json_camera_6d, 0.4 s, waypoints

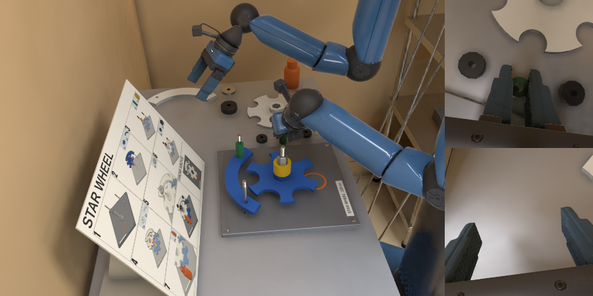R -68 -170 1204, -56 73 38, -29 -60 74, 89. L 161 -44 1160, -9 21 97, 97 -19 13, 18. Base. Camera 1611, -7 -76 -65
{"right": {"position": [-0.068, -0.170, 1.204], "rotation": [-0.775, -0.310, -0.551, -0.287, -0.603, 0.744], "gripper": 0.089}, "left": {"position": [0.161, -0.044, 1.160], "rotation": [-0.215, -0.958, 0.192, 0.972, -0.191, 0.133], "gripper": 0.018}, "base": [0.000, 0.000, 0.000]}

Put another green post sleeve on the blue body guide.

{"right": {"position": [-0.068, -0.170, 1.204], "rotation": [-0.775, -0.310, -0.551, -0.287, -0.603, 0.744], "gripper": 0.089}, "left": {"position": [0.151, -0.059, 1.136], "rotation": [-0.223, -0.956, 0.189, 0.970, -0.199, 0.139], "gripper": 0.000}, "base": [0.000, 0.000, 0.000]}
